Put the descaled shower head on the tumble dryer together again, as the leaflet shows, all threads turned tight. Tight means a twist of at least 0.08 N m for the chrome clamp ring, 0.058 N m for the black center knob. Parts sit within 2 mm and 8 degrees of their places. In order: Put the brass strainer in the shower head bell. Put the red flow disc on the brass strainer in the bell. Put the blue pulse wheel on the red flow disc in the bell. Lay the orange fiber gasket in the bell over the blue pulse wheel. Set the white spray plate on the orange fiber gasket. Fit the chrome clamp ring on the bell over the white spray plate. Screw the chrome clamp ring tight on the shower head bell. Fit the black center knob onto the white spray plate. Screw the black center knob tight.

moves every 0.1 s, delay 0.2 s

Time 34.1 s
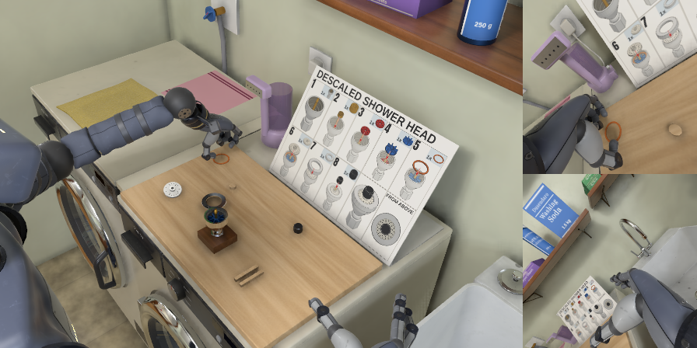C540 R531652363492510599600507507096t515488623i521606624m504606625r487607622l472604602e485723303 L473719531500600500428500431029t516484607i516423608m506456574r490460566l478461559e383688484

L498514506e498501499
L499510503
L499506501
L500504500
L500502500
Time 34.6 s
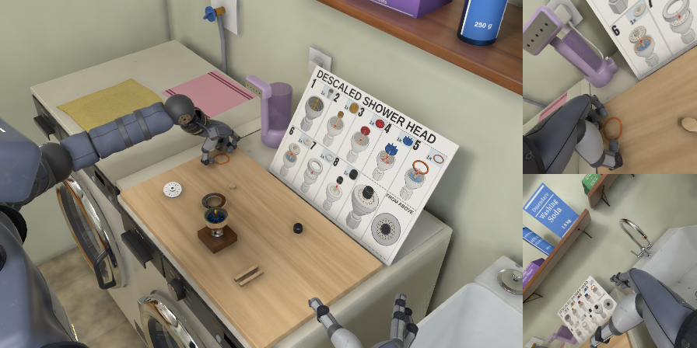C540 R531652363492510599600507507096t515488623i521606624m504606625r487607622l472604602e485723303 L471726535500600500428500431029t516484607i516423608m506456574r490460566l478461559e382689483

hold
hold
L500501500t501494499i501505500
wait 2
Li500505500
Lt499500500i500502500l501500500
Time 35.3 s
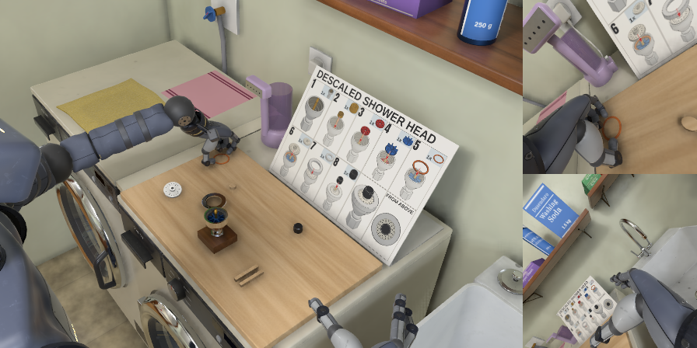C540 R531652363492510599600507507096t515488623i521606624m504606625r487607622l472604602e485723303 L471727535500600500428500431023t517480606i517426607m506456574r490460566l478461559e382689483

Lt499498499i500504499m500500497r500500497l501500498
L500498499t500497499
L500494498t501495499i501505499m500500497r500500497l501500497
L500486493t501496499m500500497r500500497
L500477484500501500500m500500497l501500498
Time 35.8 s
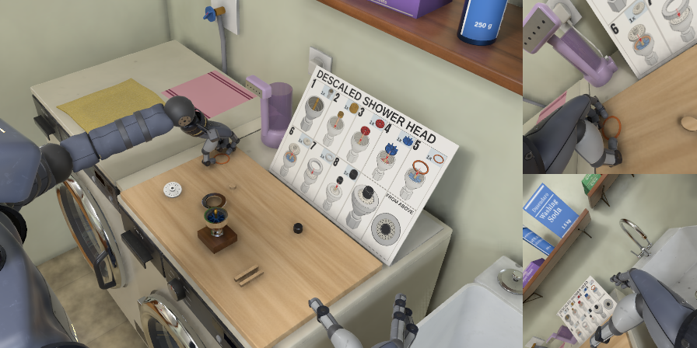C540 R531652363492510599600507507096t515488623i521606624m504606625r487607622l472604602e485723303 L471726534500600500428500431024t516480606i516427608m506456572r490460563l479461557e382689484

L501471474500502500500m500500497r500500497l500500498
L501470464500503500500
L500472458500503500500m500500497r500499498l500499498
L501475455499503500500
L501477454499503500500
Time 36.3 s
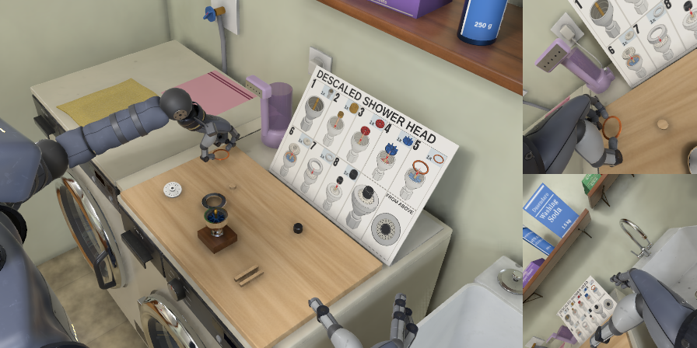C540 R531652363492510599600506507096t515488623i521606624m504606625r487607622l472604602e485723303 L472714524500600501426500433024t517480607i517427608m506456568r490460560l479461554e379687484

L501479452499503500500m500499498r500499499l500499499
L501482451500503500500
L501484450500504501500
L501487450499504501500r499499499e512500500
L502490449499503500500e515501499
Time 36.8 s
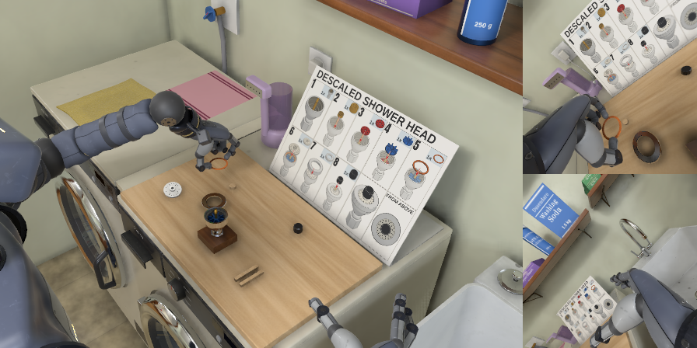C540 R531652363492510599600507507096t515488623i521606624m504606625r487607622l472604602e485723303 L472703499500600501423501437024t517480607i517427608m506455565r490459558l479459553e379687485

L502495449499503500500
L501502450499503500500
L501509458500503500500
L500516470500502501500
L500517483499502501500
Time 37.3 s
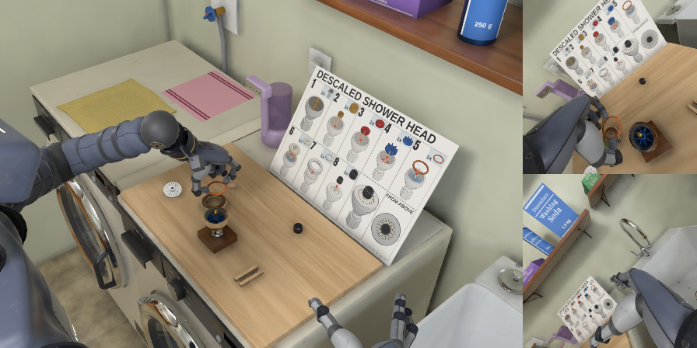C540 R531652363492510599600507507096t515488623i521606624m504606625r487607622l472604602e485723303 L474699471500600500419500441024t517480607i517427608m506455564r490458558l478459552e387689483

L500513493
L500508498
L500505500
hold
L500501500
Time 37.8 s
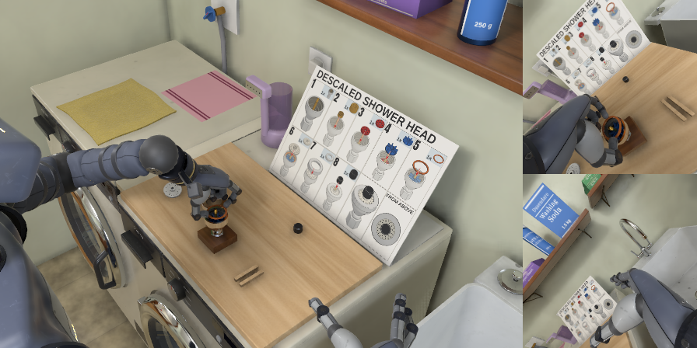C540 R531652363492510599600506507096t515488623i521606624m504606625r487607622l472604602e485723303 L474706462500600500417500444024t517480607i517427608m506455564r490458558l478459552e388694481

hold
hold
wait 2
L499500500
L498501500
L498502500
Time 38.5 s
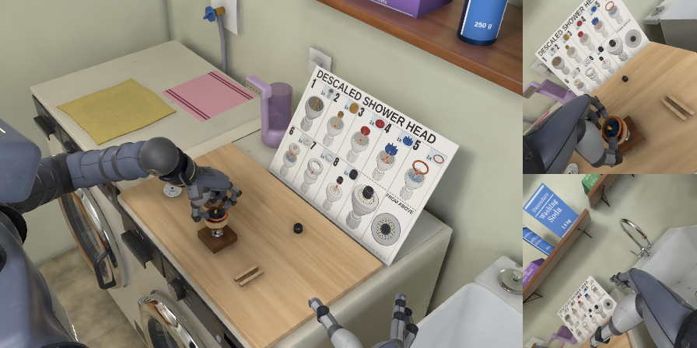C540 R531652363492510599600507507096t515488623i521606624m504606625r487607622l472604602e485723303 L474707463500600500417500444024t517480607i517427608m506455564r490458558l478459552e388694481

L499502500
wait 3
Lt499498499i500503499
L500501500t499500500i500501500
Lt500502500i500498500
L499499501t500503500i500497500
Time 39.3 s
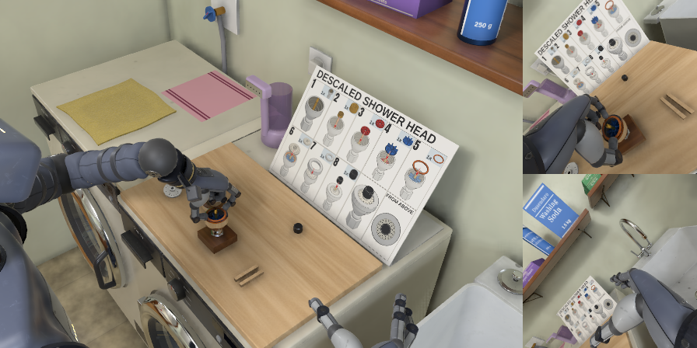C540 R531652363492510599600507507096t515488623i521606624m504606625r487607622l472604602e485723303 L473707463500600500417500444024t517480607i517427608m506455564r490458558l478459552e387694481

L498494502t500505501i500494500m500500501r500500501l500500501
L496489504i499496500m500501505r500502503l500502503
L487488514500499498500t499502500m500501507r501503504l501502503
L476490525500498496500m500501507r501503504l501502503
L467498533500498494500m500500505r500501503l501501503
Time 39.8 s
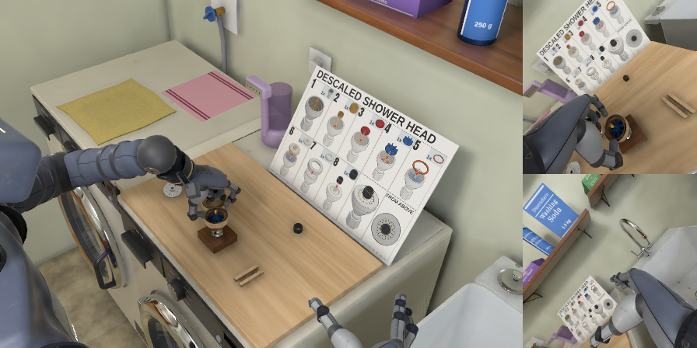C540 R532652363492510599600507507096t515488623i521606624m504606625r487607622l472604602e485723303 L472704464500600500417500444031t516485607i516422608m506456567r490459560l478460554e384692482

L464506537500497492500m500500503l500500502
L464511539500497492500r500500502l500500502
L466514538501497493500m500500501r500500502e429451495
L470516535501497493500l500500502e442438494
L474517532501497493500r500499501e461422496
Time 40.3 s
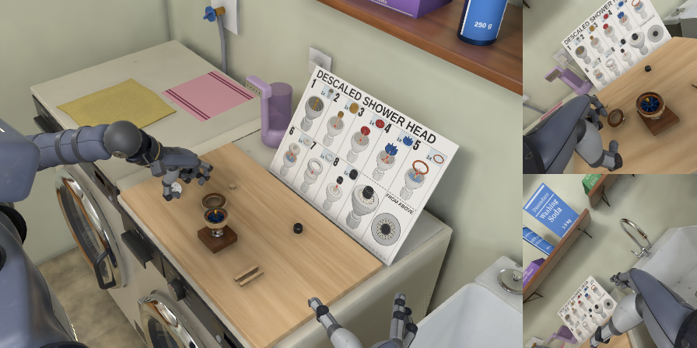C540 R531652363492510599600506507096t515488623i521606624m504606625r487607622l472604602e485723303 L456706481511599500421509440031t516485607i516422608m506456574r490461563l479461558e355682482

L481516524501498494500r500499501e482429499
L488514517500499496500e495452499
L494510510e500476500
L497506506500500499500e501492500
L498503503
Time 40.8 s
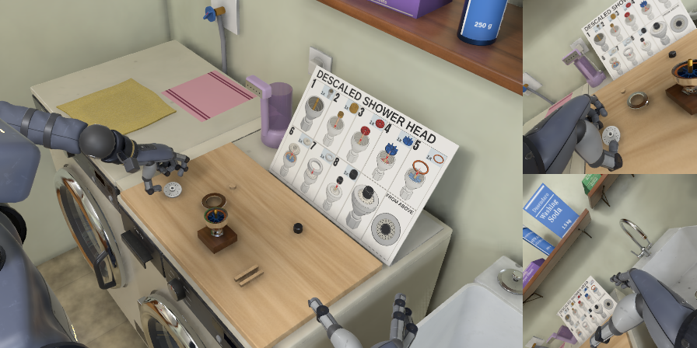C540 R531652363492510599600506507096t515488623i521606624m504606625r487607622l472604602e485723303 L444714495522598502425518437031t516485607i516422608m506456574r490460566l478461559e337649480

L499502501
hold
hold
hold
hold
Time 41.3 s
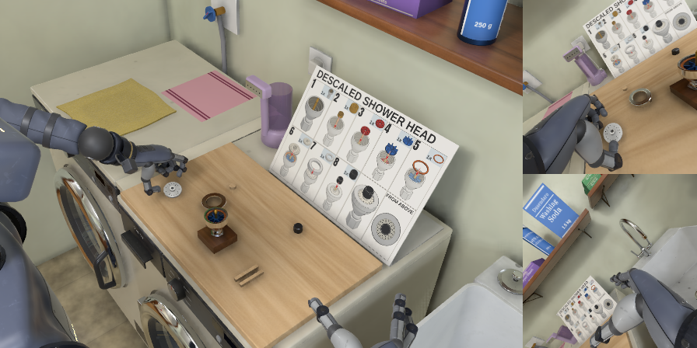C540 R531652363492510599600507507096t515488623i521606624m504606625r487607622l472604602e485723303 L443716497523597502425519437031t516485607i516422608m506456574r490460566l478461559e337647480

L501505504499501501500
L502512509497503501500
L502517511496504502500
L502518509496504503500
L502515505497504502500
L501510502498503501500
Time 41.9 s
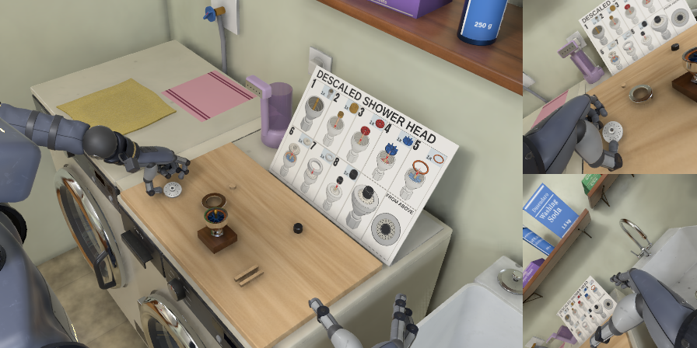C540 R531652363492510599600507507096t515488623i521606624m504606625r487607622l472604602e485723303 L444721500520598497422514439031t516485607i516422608m506456574r490460566l478461559e337658480

L500506501499501501500
L500504500499501501500
hold
hold
Lt501497499i501504499
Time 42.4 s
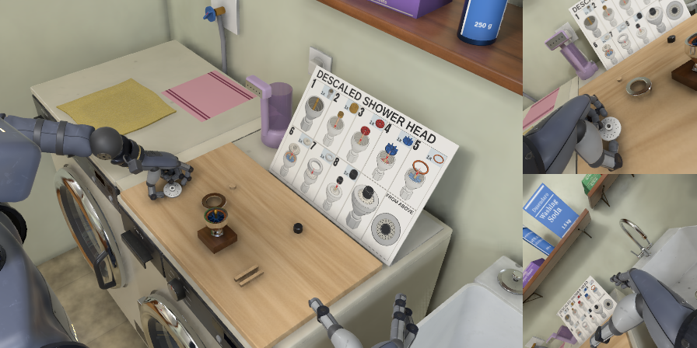C540 R531652363492510599600506507096t515488623i521606624m504606625r487607622l472604602e485723303 L444726501518598493419511442031t516485607i516422608m506456574r490460566l478461559e338663480

Lt501495499
Li501505500
Lt500495500i500505500
Lt500499500i500502500
Lt500497500i500503499m500500497r500500497l501499498
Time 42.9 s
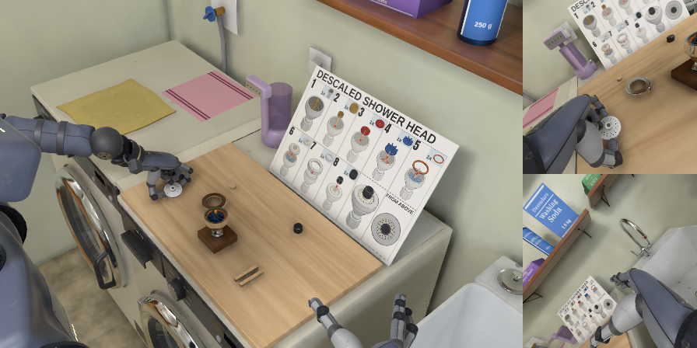C540 R531652363492510599600507507096t515488623i521606624m504606625r487607622l472604602e485723303 L444726501518598493419510442026t517481606i517425607m506456574r490460566l478461559e338663480

Lt500497499
L501495499t500496499i501504499m500500497r500500497l501499497
L502489497500499500500m500500497r500500497l500500498
L507478490498498499500m500500497r500500497l500500498
L514471481495496499500m500500497r500500497l500500498
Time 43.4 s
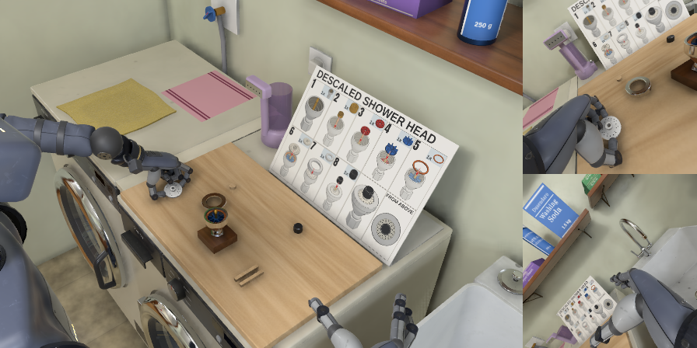C540 R531652363492510599600507507096t515488623i521606624m504606625r487607622l472604602e485723303 L444725501518598493419510442025t516481606i516426608m506456571r490460563l479460557e338663480

L521469472493494498500m500500497r500499497l500499498
L526472466492493497500
L529476462492493497500m500500497l500499498
L530479460492493497500
L530482459492493497500m500499498r499499499
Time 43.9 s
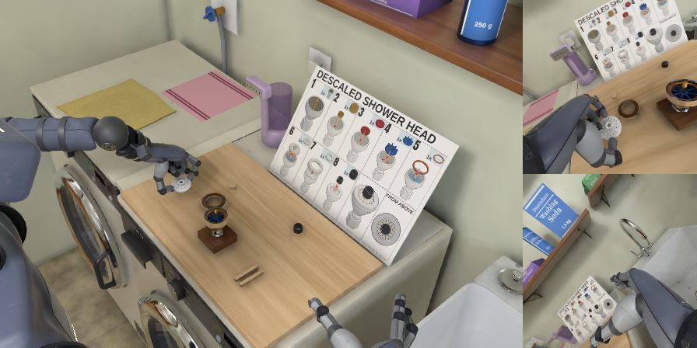C540 R531652363492510599600506507096t515488623i521606624m504606625r487607622l472604602e485723303 L455710487523596485426507433024t516480606i517426608m506456567r490459559l479459554e347677481

L529485459492493497500
L526489465493494497500
L520494473495495498500
L512498482497497498500
L507500490498499499500
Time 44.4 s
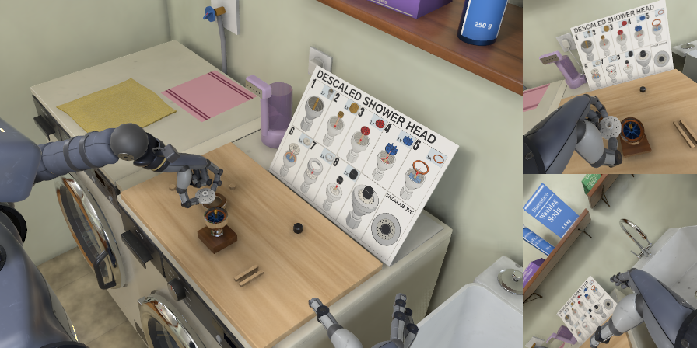C540 R532652363492510599600507507096t515488623i521606624m504606625r487607622l472604602e485723303 L470702467531592475435501424025t516480606i517426608m506455564r490458558l478459553e370694480

L503502496
L501502499
L500501500500499500500
L500501500
hold
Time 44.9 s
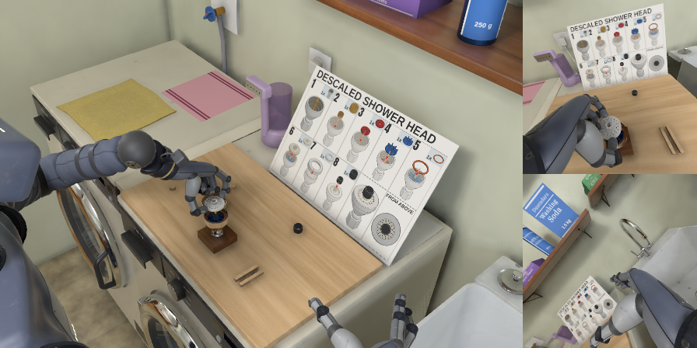C540 R531652363492510599600507507096t515488623i521606624m504606625r487607622l472604602e485723303 L473702463532591473436500423025t516480606i517426608m506455564r490458558l478459553e373696479

hold
hold
L501500498
L501500496
L501501496
L501502498
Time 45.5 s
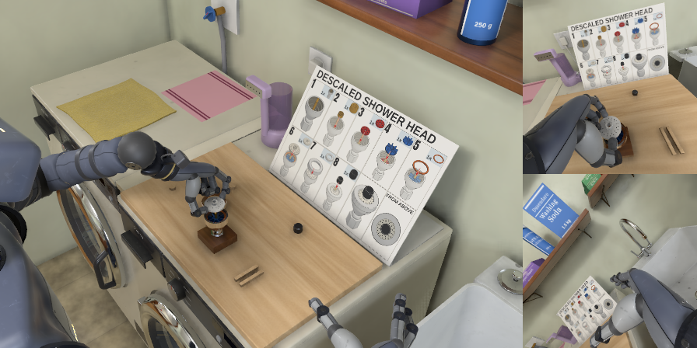C540 R531652363492510599600507507096t515488623i521606624m504606625r487607622l472604602e485723303 L474702462532591473437500422025t516480606i517426608m506455564r490458558l478459553e374696479

L501503499
L500504500
L500505500
L500506500
L500506500
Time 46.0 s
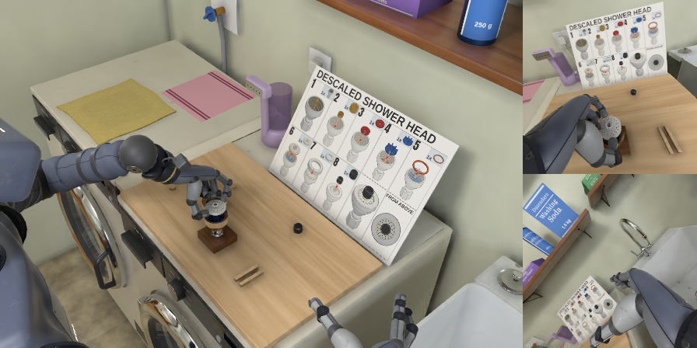C540 R531652363492510599600507507096t515488623i521606624m504606625r487607622l472604602e485723303 L474703462532591474437500422025t516480606i517426608m506455564r490458558l478459553e374697479

L500506500
L500505500
L499504500t501496500r500499499
hold
L500501500
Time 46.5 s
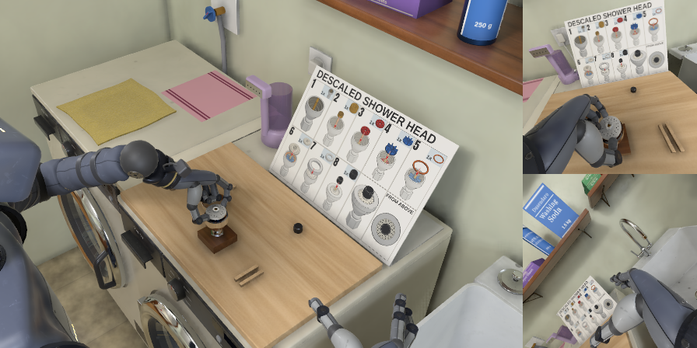C540 R531652363492510599600507507096t515488623i521606624m504606625r487607622l472604602e485723303 L474707462532591474437500422025t516480606i517426608m506455564r490458558l478459553e373698478

hold
hold
Lt501497499i500503499
L500500500t500499500i500501500
Lt500501500i500499500
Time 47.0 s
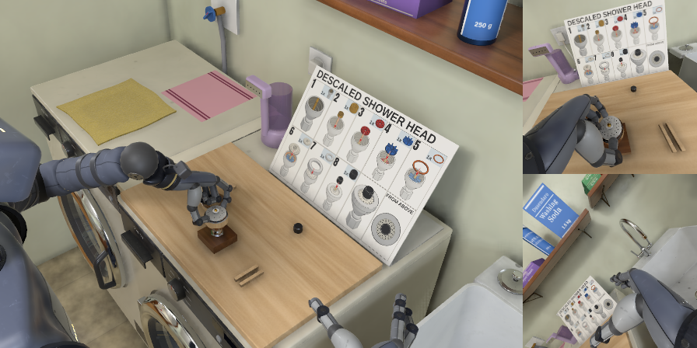C540 R531652363492510599600507507096t515488623i521606624m504606625r487607622l472604602e485723303 L474707462532591474437500422025t517480607i517426608m506455564r490458557l478459553e372698478

L500498500t499502500i500498500
L500494501t498503500i500497500
L500489503t498504501i500496501
L500487513503502503500t500503501i500497501m500501502r500501502l500500501
L500489523506504507500i499499500m500501505r500501504l500501504
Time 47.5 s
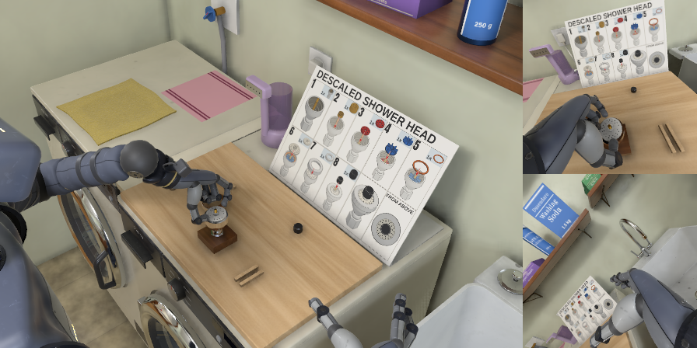C540 R531652363492510599600507507096t515488623i521606624m504606625r487607622l472604602e485723303 L474706462532591473437500422029t516483607i517423608m506455564r490458557l478459553e372698478

L500497529509505510500m500501507l500501503
L499508531511506512500m500500506l500500503
L499515530512506513500m500500505r500500502l500500502
L499518527512506512500r500500502
L499516521511505509500m500500502r500500502l501500502
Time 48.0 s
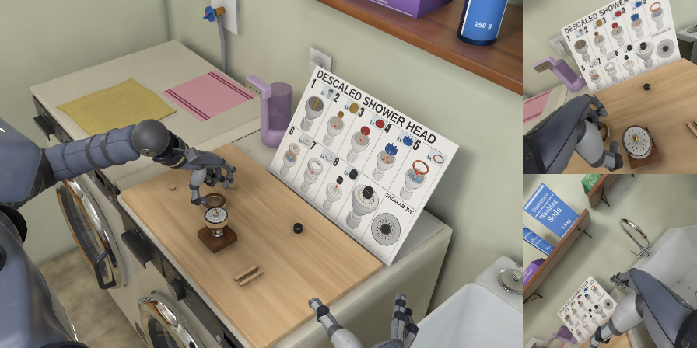C540 R531652363492510599600507507096t515488623i521606624m504606625r487607622l472604602e485723303 L473706477512598487430499429031t516485608i516422608m506456572r490459561l478460556e376690483

L499513514508503507500r500500502
L499510508505502504500r500500502l501500501
L500506503503501502500
L499503501r500500501l500501501
L500501501501500500500r500501501
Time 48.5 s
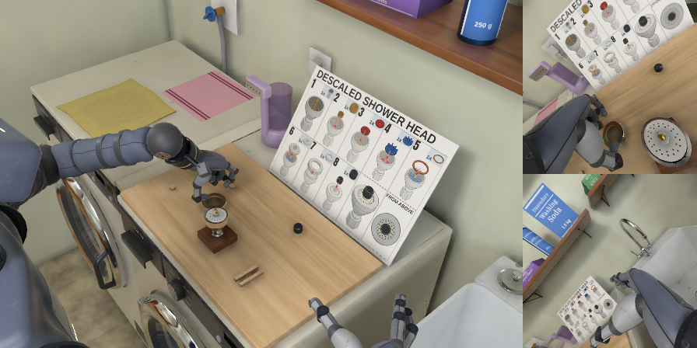C540 R531652363492510599600507507096t515488623i521606624m504606625r487607622l472604602e485723303 L472713485500600499426500433031t516485608i516422608m506456574r490459564l479460559e377690483

hold
Lr500501501
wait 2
Lt500500501i500499502m500500501
Lt501504507i501493510m499499512
Lt503513514i502483516m498486535
Lt500521514i505477513m499463547
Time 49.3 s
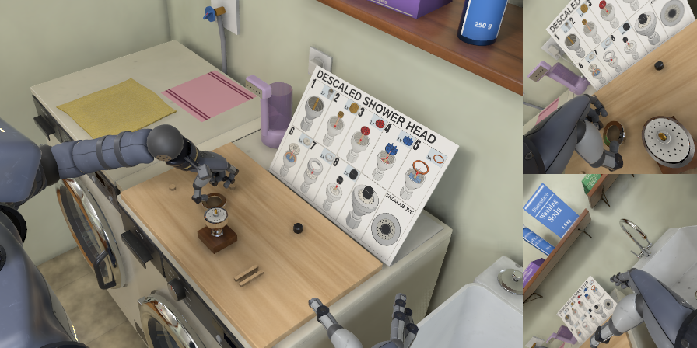C540 R531652363492510599600507507096t515488623i521606624m504606625r487607622l472604602e485723303 L472713485500600500426500433032t516485608i516421608m506456574r490460566l478461559e377690483

Lt498522508i505484507m501442538
Lt500515502i506494502m502456519
Lt498506499i504497499m501472502
Lt499502500m500488499
hold
